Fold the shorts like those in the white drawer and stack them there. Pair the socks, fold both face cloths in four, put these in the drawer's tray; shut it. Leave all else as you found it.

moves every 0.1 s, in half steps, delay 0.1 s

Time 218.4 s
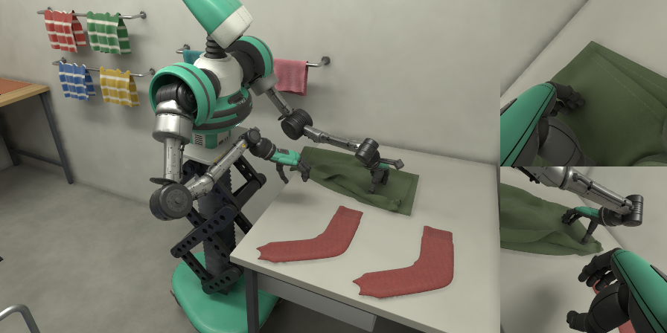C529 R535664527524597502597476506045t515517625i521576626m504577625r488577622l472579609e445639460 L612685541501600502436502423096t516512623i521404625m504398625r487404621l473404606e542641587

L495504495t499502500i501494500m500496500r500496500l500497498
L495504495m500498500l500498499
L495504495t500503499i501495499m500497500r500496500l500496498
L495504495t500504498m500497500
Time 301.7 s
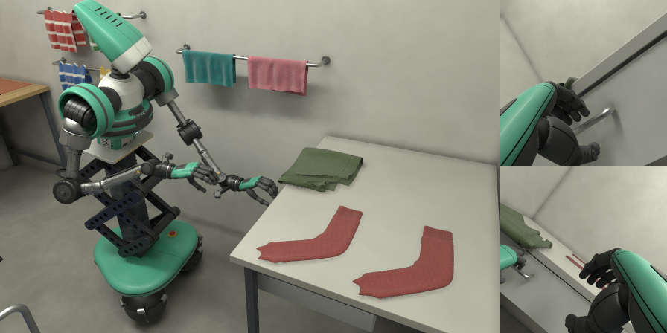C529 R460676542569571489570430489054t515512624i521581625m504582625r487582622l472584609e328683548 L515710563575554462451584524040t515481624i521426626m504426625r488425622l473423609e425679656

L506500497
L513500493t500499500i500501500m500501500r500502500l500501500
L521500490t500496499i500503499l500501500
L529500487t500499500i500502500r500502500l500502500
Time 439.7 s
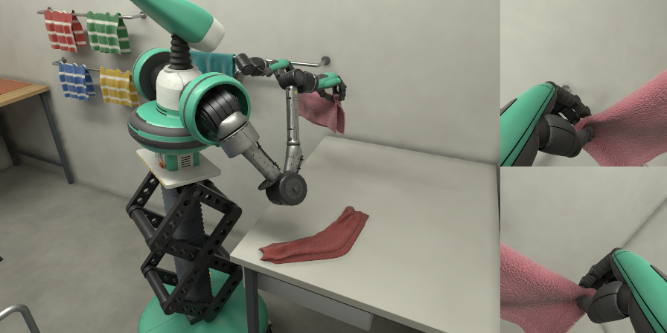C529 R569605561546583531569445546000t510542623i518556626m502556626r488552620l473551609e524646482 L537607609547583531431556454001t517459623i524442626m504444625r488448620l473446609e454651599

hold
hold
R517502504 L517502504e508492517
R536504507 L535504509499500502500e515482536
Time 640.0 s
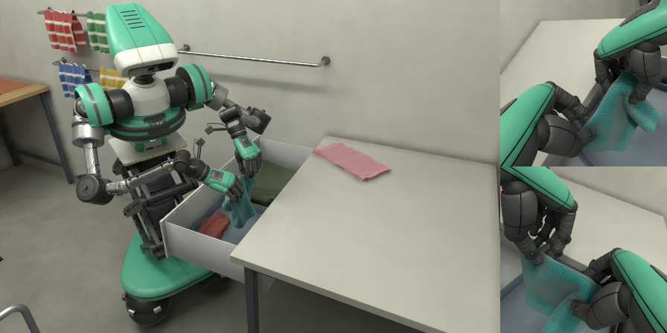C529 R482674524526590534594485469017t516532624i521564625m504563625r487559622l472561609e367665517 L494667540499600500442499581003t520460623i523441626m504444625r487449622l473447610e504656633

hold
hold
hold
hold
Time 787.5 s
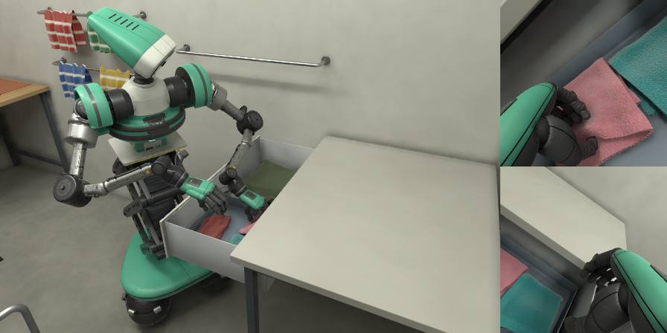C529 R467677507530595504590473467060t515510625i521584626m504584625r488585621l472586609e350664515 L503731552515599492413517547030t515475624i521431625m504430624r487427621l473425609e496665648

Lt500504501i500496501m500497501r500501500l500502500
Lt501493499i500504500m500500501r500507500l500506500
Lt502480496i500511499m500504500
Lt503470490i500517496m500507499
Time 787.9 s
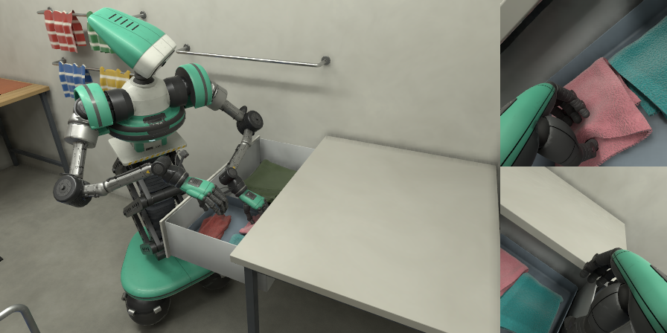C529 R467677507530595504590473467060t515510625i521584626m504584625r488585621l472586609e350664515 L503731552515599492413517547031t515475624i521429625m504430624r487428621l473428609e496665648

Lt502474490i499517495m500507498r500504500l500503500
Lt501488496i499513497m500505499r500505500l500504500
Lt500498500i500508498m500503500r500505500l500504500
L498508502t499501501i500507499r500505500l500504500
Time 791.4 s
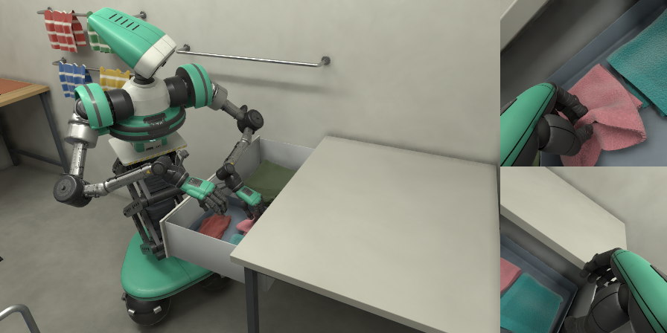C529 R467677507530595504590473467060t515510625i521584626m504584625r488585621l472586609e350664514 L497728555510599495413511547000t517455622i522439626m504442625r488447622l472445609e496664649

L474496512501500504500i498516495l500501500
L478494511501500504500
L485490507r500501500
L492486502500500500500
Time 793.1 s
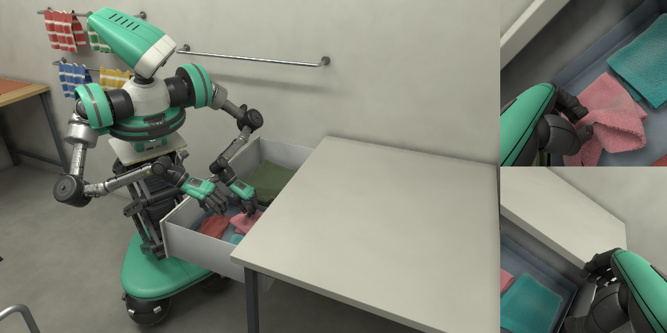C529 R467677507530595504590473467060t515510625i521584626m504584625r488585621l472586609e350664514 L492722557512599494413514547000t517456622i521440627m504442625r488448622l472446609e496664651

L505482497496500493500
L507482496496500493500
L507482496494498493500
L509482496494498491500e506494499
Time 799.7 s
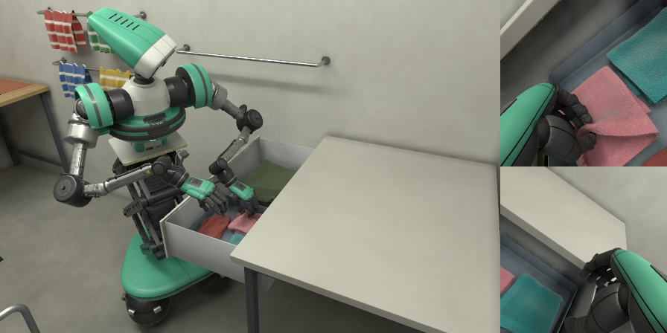C529 R467677507530595504590473467060t515510625i521584626m504584625r488585621l472586609e350664515 L491725558508600496410509544014t515468624i521439625m504438625r488438622l472436609e495665650

L495518505506496511500
L495514503504496509500
L498510502503498505500
L498506502503498504500
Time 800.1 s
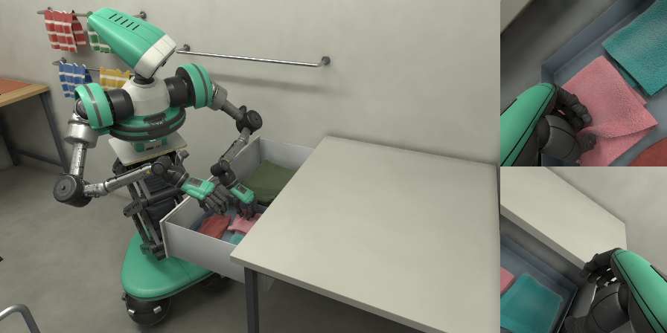C529 R467677507530595504590473467060t515510625i521584626m504584625r488585621l472586609e350664515 L490728559501600499409501541014t515468624i521438625m504438625r488438622l472436609e495666650

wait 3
L500500500
L500502500
hold
L500502500
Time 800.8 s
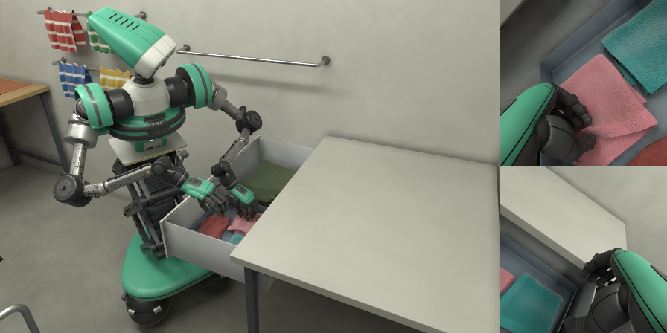C529 R467677507530595504590473467060t515510625i521584626m504584625r488585621l472586609e350664515 L490729559500600500409500541014t515468624i521439625m504438625r488438622l472436609e494666650

L500502500
L500504500
hold
hold
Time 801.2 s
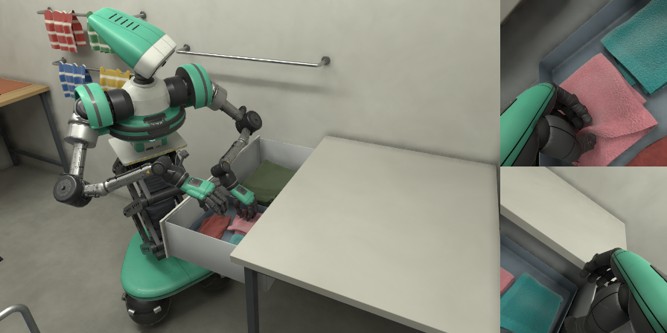C529 R467677507530595504590473467060t515510625i521584626m504584625r488585621l472586609e350664515 L490730559500600500409500541014t515468624i521439625m504438625r488438622l472436609e494666650

hold
Lt500501500i500499500r500499500l500499500
L504502499
L509502496
L513500493i500498500
L515500493i500498501m500499501
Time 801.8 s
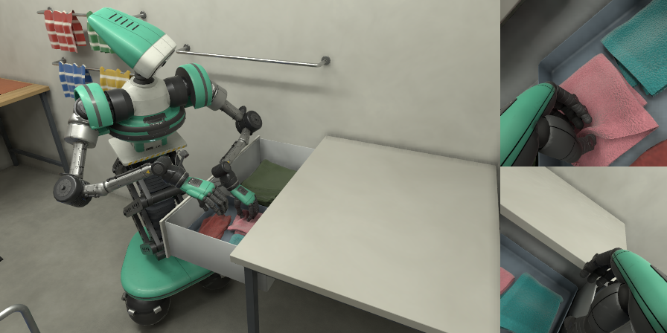C529 R467677507530595504590473467060t515510625i521584626m504584625r488585621l472586609e350664515 L491730559500600501409500541015t515469624i521439625m504439625r488438622l472435609e494666649

L515502493r500499500
L514502491i500497501m500498501r500498500
L514500491498502500500
L513502493
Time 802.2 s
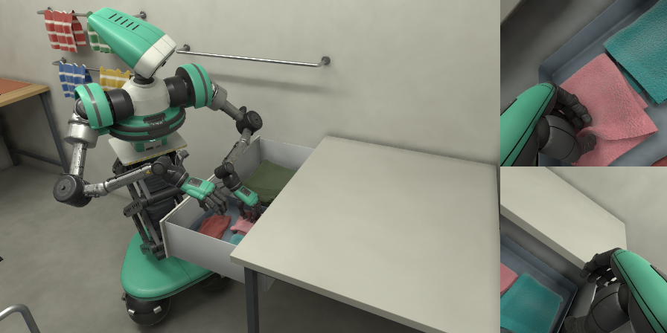C529 R467677507530595504590473467060t515510625i521584626m504584625r488585621l472586609e350664515 L494730557500600500409500541015t515469624i521438625m504438625r488437622l472435609e495666648

L511502496m500498500
hold
hold
Lr500501500
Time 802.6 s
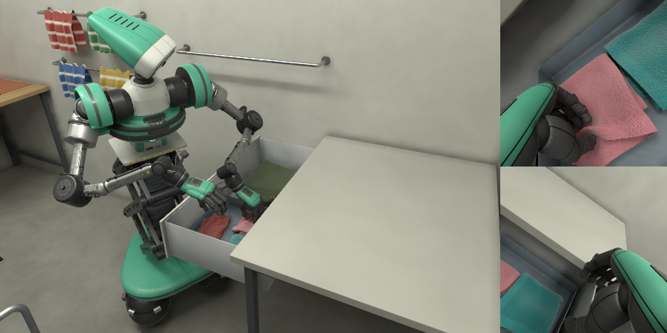C529 R467677507530595504590473467060t515510625i521584626m504584625r488585621l472586609e350664515 L496730556500600500409500541016t515469624i521437625m504437625r488437622l472435609e495665648

Lt500501500
hold
L500498500500500498500i501497500m500498501r500499500l500499500
L498496500499500496500
L495494503497498495500t500502500i500496500m500497501r500498500l500498500
L493492506496498493500i500496500
L491494508496498493500t500503500i500495500m500496500r500497500l500497500
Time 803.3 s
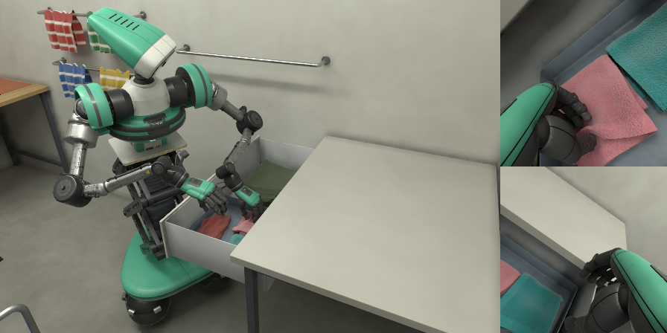C529 R467677507530595504590473467060t515510625i521584626m504584625r488585621l472586609e350664515 L495729556502600499409503541019t515470624i521435625m504435626r488436622l473434609e495666649

L489498508496498491500i500499500
L488500511496498491500t500503500i500499500r500497500l500496500
L486502511496498491500r500498500
L488502511496496491500t500504500i500498500m500498499r500496500l500496500
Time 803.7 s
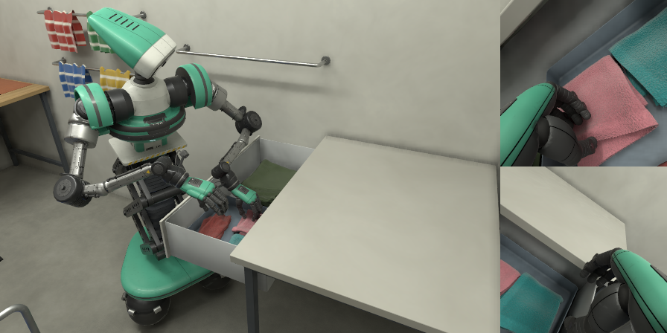C529 R467677507530595504590473467060t515510625i521584626m504584625r488585621l472586609e350664515 L493728559510599496409511539027t515473624i521432625m504431626r488432622l473430609e493667650

L490502510496496491500r500497500
L493504508498498492500
L495508505499500494500
L498510502500500498500
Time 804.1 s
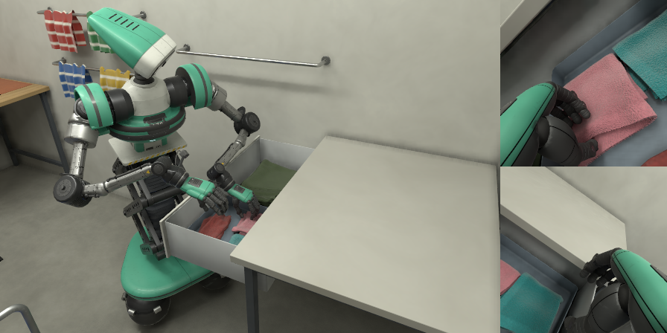C529 R467677507530595504590473467060t515510625i521584626m504584625r488585621l472586609e350664515 L492729560516599494409517537031t515476624i521430625m504430625r488429622l473427609e492668651

L498512502
L500508500
hold
Li499500500
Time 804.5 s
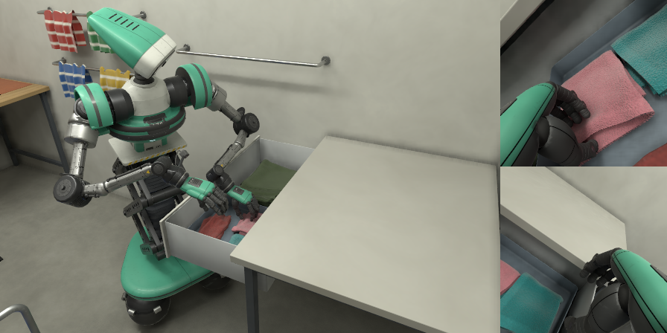C529 R467677507530595504590473467060t515510625i521584626m504584625r488585621l472586609e350664515 L491731560517598494409518537032t515476624i521430625m504429625r488429622l473427609e491669651

Lm500500501
hold
L500502500
L500504500
L500506500m500501500
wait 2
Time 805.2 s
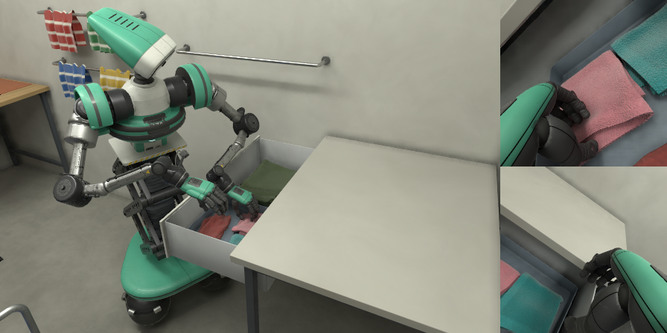C529 R467677507530595504590473467060t515510625i521584626m504584625r488585621l472586609e350664515 L492731560517598493409518537032t514477624i521430625m504430625r488429622l473427609e491669651

L500506502
Lt501500500
hold
Lt501500501i500500501
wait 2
Lt501496499i500504499m500502499r500505500l500505500
Lt501489497i500507498m500504499r500508500l500508500
Lt501483496i500510498m500506499
L500506500t502478493i500513497m500507499
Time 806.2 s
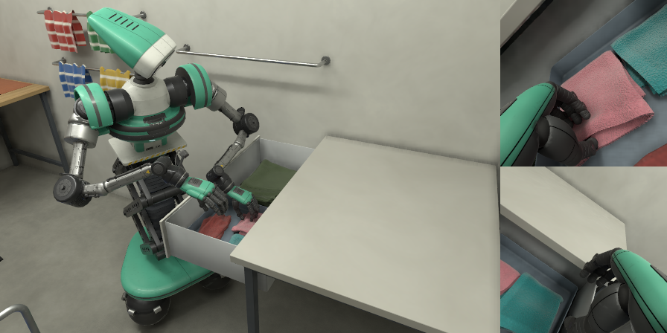C529 R467677507530595504590473467060t515510625i521584626m504584625r488585621l472586609e350664515 L492731560517598493409518537022t516469623i521433625m504432624r488434622l473433610e491669651

Lt502481493i500513496m500506498r500502500l500502500
L498508500t501490497i500509498m500504499r500503500l500503500
Lt501496499i499507498m500503500r500503500l500503500
Lt500499500i499505499m500502500r500503500
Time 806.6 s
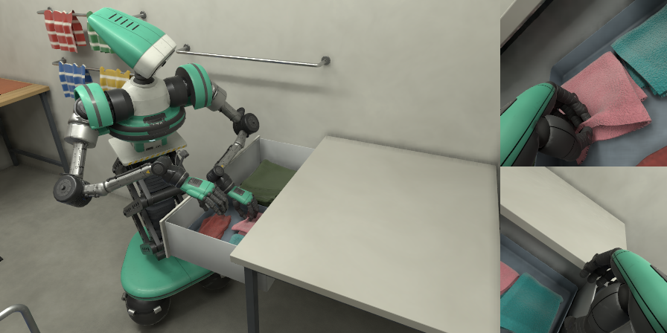C529 R467677507530595504590473467060t515510625i521584626m504584625r488585621l472586609e350664515 L492732560517598493409518537005t516458620i521438624m504437623r488438622l473436609e491669651

Lt501494498i499508498m500503500r500503500l500502500
Lt501495499
Lt502486494i500512496m501505498
Lt503481492i500515495m501507498r500502500l500502500
Lt504472485i499521492m501510497
L498508502t505471483i499522491m500510497
Lt505470482i499524490m500511496r500502500l500502500
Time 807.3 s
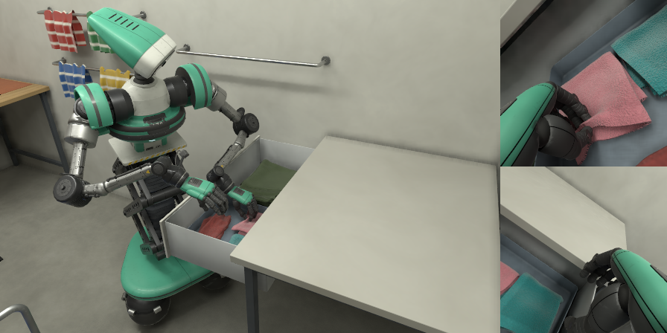C529 R467677507530595504590473467060t515510625i521584626m504584625r488585621l472586609e350664515 L492731560517598493409518537003t515457621i520438625m504439624r488442622l473441609e491669651

Lt505469481m500512495r500503500
Li497525490l500502500
Lt505468481
Li496525489m501512495r500502499l500501500
L496508501t504467480l500502500
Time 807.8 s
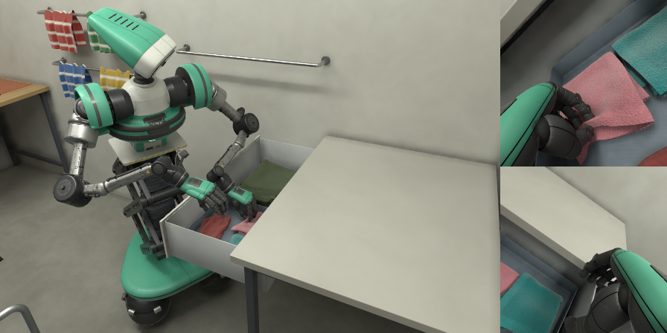C529 R467677507530595504590473467060t515510625i521584626m504584625r488585621l472586609e350664515 L492731560517598493409519537001t517456621i527441625m504441624r488445622l473443609e491669651

Lt504467480i493524489m501513495r500502500
hold
Li495525489
Li497527489r500501500l500501500
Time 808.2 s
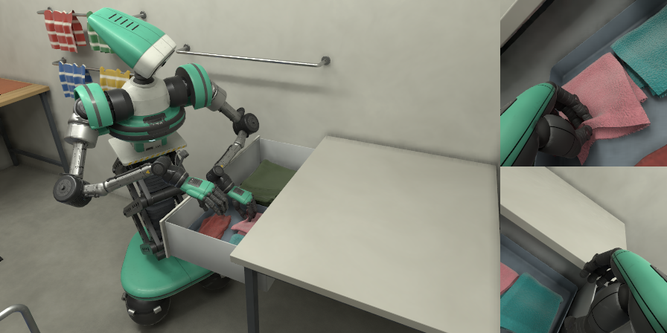C529 R467677507530595504590473467060t515510625i521584626m504584625r488585621l472586609e350664515 L492731560517598493409518537000t515456621i521439626m504442625r488447622l473445609e491669651

L501508504i498527488
Lr500501500
Lt505466479i497527488m500513495l500501500
Lm500513494
Lr500501500
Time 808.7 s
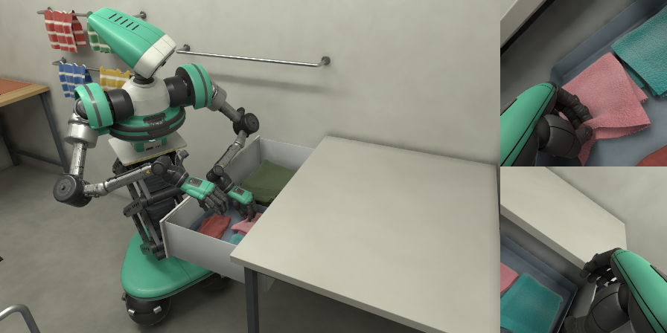C529 R467677507530595504590473467060t515510625i521584626m504584625r488585621l472586609e350664515 L492731560517598493409518537000t515456621i522440626m503442625r488447622l473446610e491669651

Li498528487m502513494r500501500
L500500502500500502500t507465478
L500500502503500504500
L500500502l500501500
L500494502503502505500
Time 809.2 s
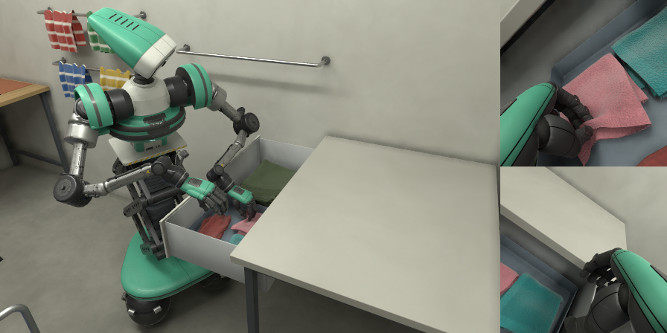C529 R467677507530595504590473467060t515510625i521584626m504584625r488585621l472586609e350664515 L492731560516598493409518537000t516456622i523440626m504442625r487448622l473446609e491668651

L498488500503502505500
L500484500503502505500r500501500
L500482500503502505500
L500482500
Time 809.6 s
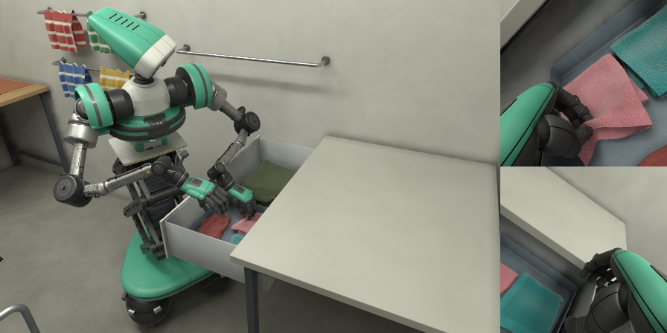C529 R467677507530595504590473467060t515510625i521584626m504584625r488585621l472586609e350664514 L492728560512599495409513539000t516456622i523440626m504443625r487449622l473447609e493667651

L498484498501502504500
L498484498
L500484500500502502500
L500486502502500502500
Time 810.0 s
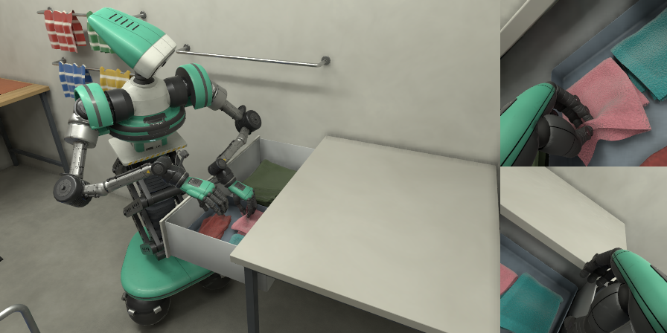C529 R467677507530595504590473467060t515510625i521584626m504584625r488585621l472586609e350664514 L491725560510599496409511540000t516457622i523440626m504443625r487449622l473447609e494666652

hold
L498498500500500502500
hold
hold
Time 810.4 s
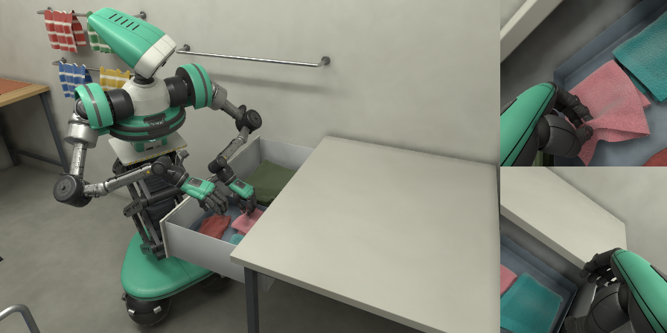C529 R467677507530595504590473467060t515510625i521584626m504584625r488585621l472586609e350664514 L491723560509600496409510541000t516457622i523440626m504443625r487449622l473447609e494665652

L495494503
L487488505
L481484506
L479480506
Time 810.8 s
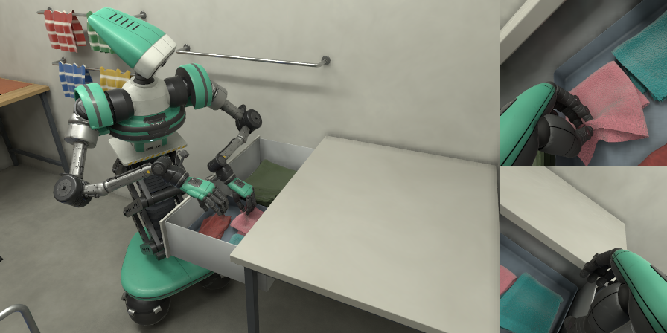C529 R467677507530595504590473467060t515510625i521584626m504584625r488585621l472586609e350664515 L489722561509600496409510541000t516457622i523440626m504443625r487449622l473447609e494665652

L483476508500500502500
L489474504
L496474501500502498500
L504474497499502496500
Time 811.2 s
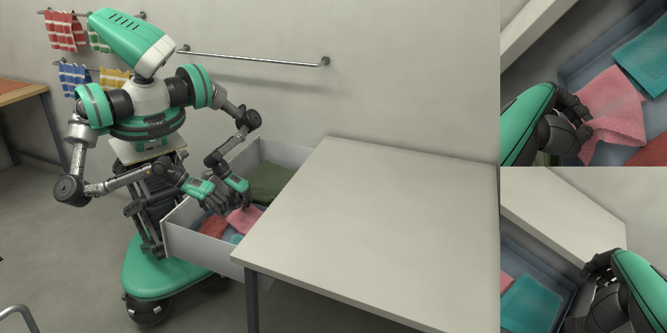C529 R467677507530595504590473467060t515510625i521584626m504584625r488585621l472586609e350664515 L486717562508600496409509541000t516457622i523440626m504443625r487449622l473447609e494665653

L507472494497502496500
L509470494497502496500e511488496
L511472494499502494500
L513476493499500494500
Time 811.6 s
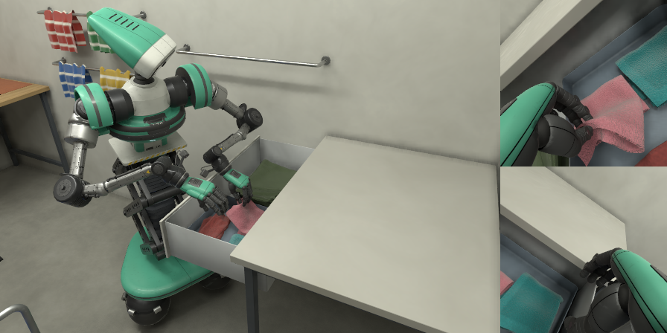C529 R467677507530595504590473467060t515510625i521584626m504584625r488585621l472586609e350664515 L488711561511599495410513542000t516456622i523440626m504443625r487449622l473447609e496663652

L515480493497500496500
L518480490497502496500
L520480490497502495500
L522482489
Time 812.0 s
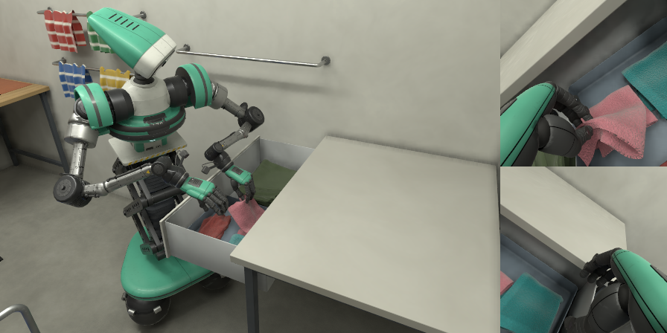C529 R467677507530595504590473467060t515510625i521584626m504584625r488585621l472586609e350664515 L491707559514599493411516543000t516456622i523440626m504443625r487449622l473447609e497662652

L524484489499500494500
L524488489499502494500
L524492487497502495500
L524492487
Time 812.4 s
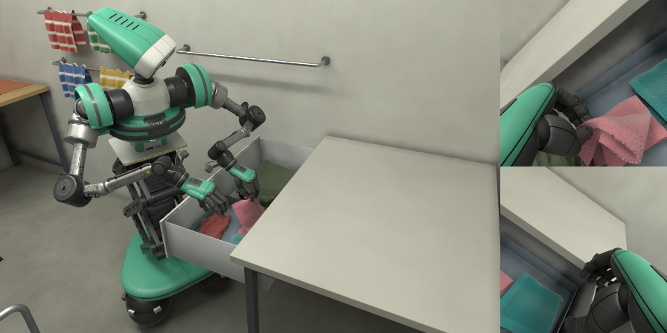C529 R467677507530595504590473467060t515510625i521584626m504584625r488585621l472586609e350664515 L496704557518598492412520543000t516456622i523440626m504443625r487449622l473447609e498661651

L524492487497500496500
L524494487497500496500
L524498489497500496500
L524498489499500496500
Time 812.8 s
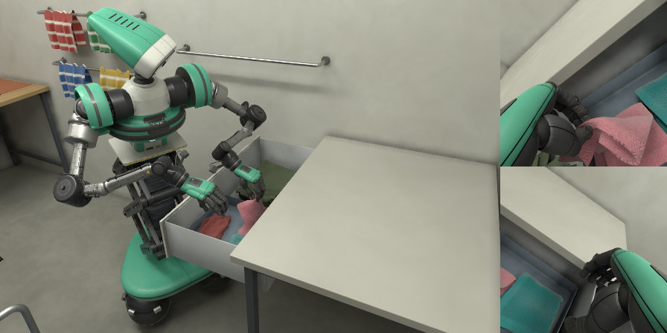C529 R467677507530595504590473467060t515510625i521584626m504584625r488585621l472586609e350664515 L501702554521597490413523543000t516456622i523440626m504443625r487449622l473447609e499660650

L522498489499500496500
L516498490497500496500
hold
hold
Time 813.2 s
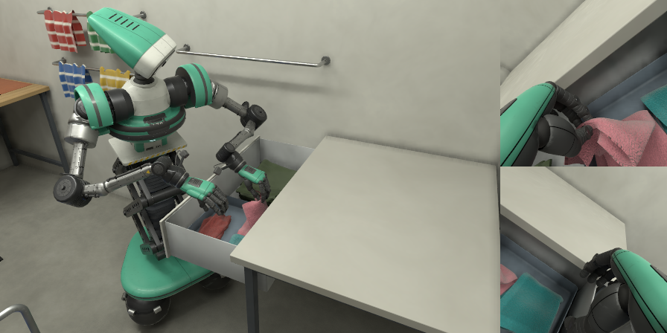C529 R467677507530595504590473467060t515510625i521584626m504584625r488585621l472586609e350664515 L506702552523597489414526543000t516456622i523440626m504443625r487449622l473447609e500659650

L500498500
hold
hold
hold
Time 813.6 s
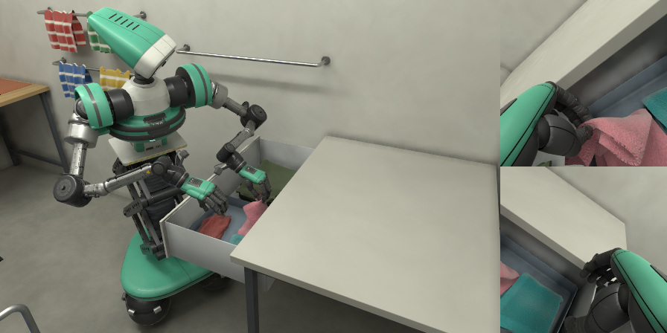C529 R467677507530595504590473467060t515510625i521584626m504584625r488585621l472586609e350664515 L506702551523596488414526543000t516456622i523440626m504443625r487449622l473447609e500659650

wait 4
L496496503500500502500e505494497
L493490504
L487484505503498504500
L485480507
L483480508503500504500
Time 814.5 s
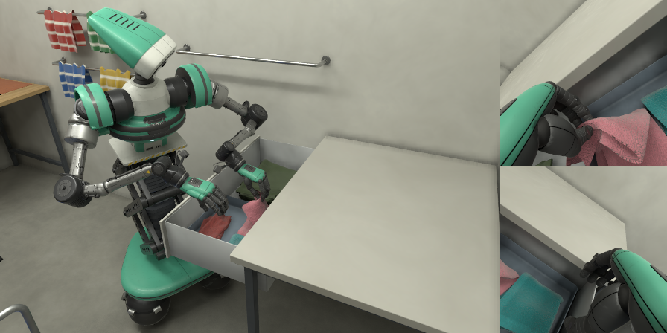C529 R467677507530595504590473467060t515510625i521584626m504584625r488585621l472586609e350664514 L505700552522597489413525543000t516456622i523440626m504443625r487449622l473447609e501659649

L485482507503500504500
L485480507503500504500
L485480507503500504500m500513493
L483480508503500505500
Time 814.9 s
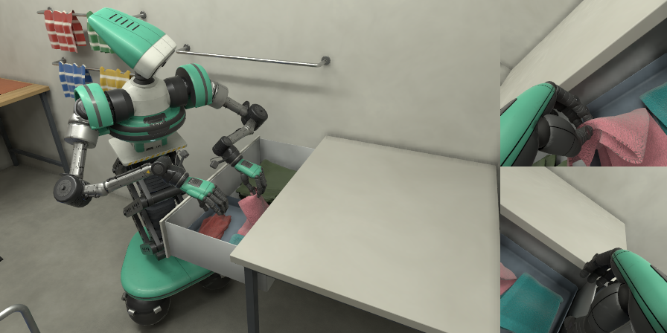C529 R467677507530595504590473467060t515510625i521584626m504584625r488585621l472586609e350664514 L501695554519598491412521543000t516456622i523440626m504443625r487449622l473447609e501658649

L483480508
L483480508501500506500
L483480508501500506500m502513494
L483482508503498505500
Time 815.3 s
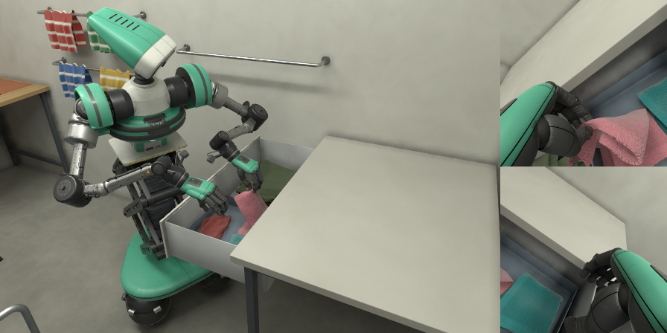C529 R467677507530595504590473467060t515510625i521584626m504584625r488585621l472586609e350664514 L498692555516598492412518543000t516456622i523440626m503443625r487449622l473447609e501658649

L483482506
L487484505503500504500i497528487
L491488504
L495494503500500502500
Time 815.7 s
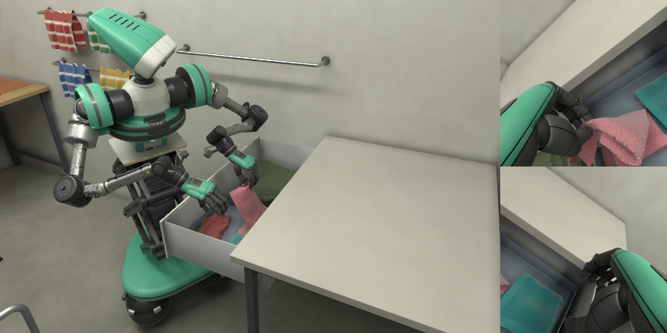C529 R467677507530595504590473467060t515510625i521584626m504584625r488585621l472586609e350664514 L494688557513599494411515543000t516456622i522440626m504443625r487449622l473447609e501659647

Lt505465478
Li498529487
hold
Lr500501500l499501500
Lt505464477m501513493
hold
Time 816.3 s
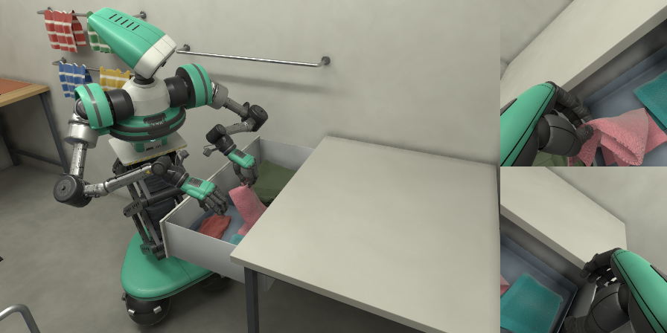C529 R467677507530595504590473467060t515510625i521584626m504584625r488585621l472586609e350664514 L493688557513599494411514543000t517456622i522441626m504444625r487450622l472448610e501659647

hold
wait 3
L504502497t504466480i497527488m499512494
L509508496500500498500t503470483i497525489m499511494
L515512493499500496500t503473486i497523490m499510495
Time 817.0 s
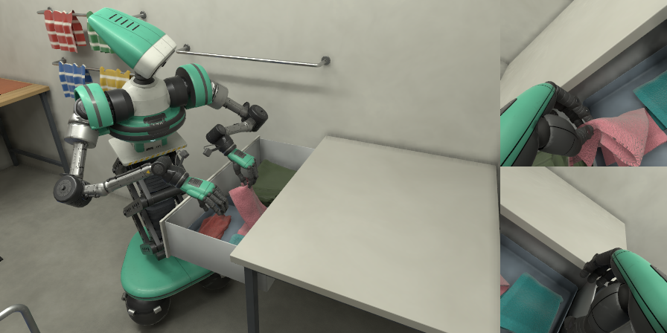C529 R467677507530595504590473467060t515510625i521584626m504584625r488585621l472586609e350664514 L494688557513599494411514543000t516456622i521440627m505444625r487450622l472448609e501659647

L519516492497500495500t503475487i499523491
L521518492497500495500t502476489i496521492m501509496r500501500l500501500
L521520492497500495500t502478489i491514494m501509496
L519518492497502495500
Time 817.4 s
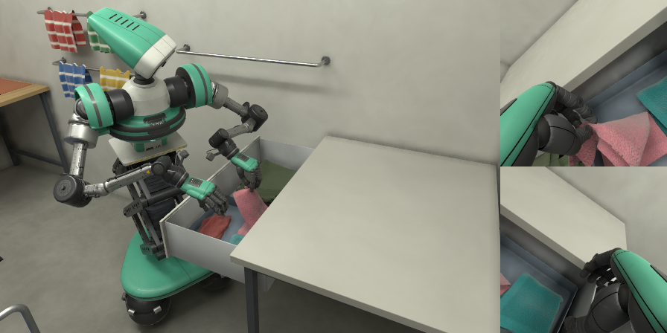C529 R467677507530595504590473467060t515510625i521584626m504584625r488585621l472586609e350664514 L498692555516598493412518543000t515455622i525444626m504444625r487450622l472449610e501659648

L519518492497502495500t504479490i496517493
L521518492497500495500t505480490m501509496e502494502
L518518490497500495500i497517493
L518516490497500495500t504480491
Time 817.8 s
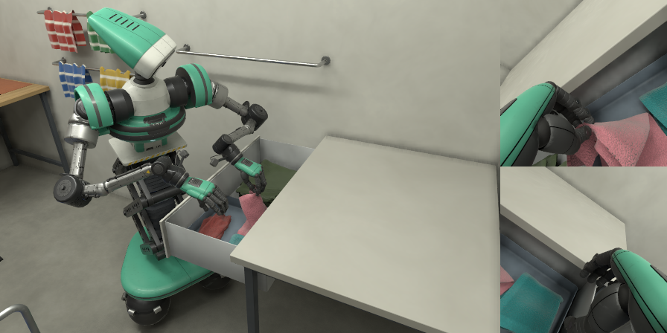C529 R467677507530595504590473467060t515510625i521584626m504584625r488585621l472586609e350664514 L502695553520598491413522543000t514455622i523444626m503443626r487451622l472449609e501658649

L519520492497500495500
L519518492496500493500
L519518492496500493500
L519518492496500493500
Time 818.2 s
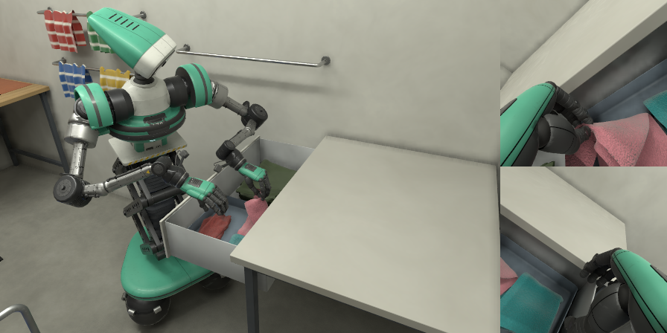C529 R467678507530595504590473467060t515510625i521584626m504584625r488585621l472586609e350664515 L507699551524596489414527543000t512455622i521443626m503443626r487451622l472449609e501659649

L519520492496500493500
L519518492496500493500
L516518490496500493500
L515516493497500495500
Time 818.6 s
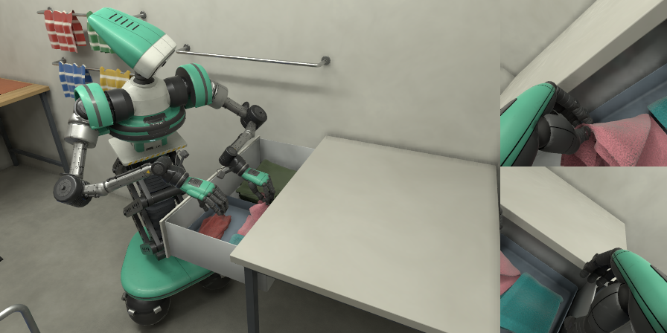C529 R467677507530595504590473467060t515510625i521584626m504584625r488585621l472586609e350664515 L511704549530594486415533542000t512455622i521443626m503443626r487451622l472449609e500660648

L511512496497500496500
L506506499497500496500
hold
hold
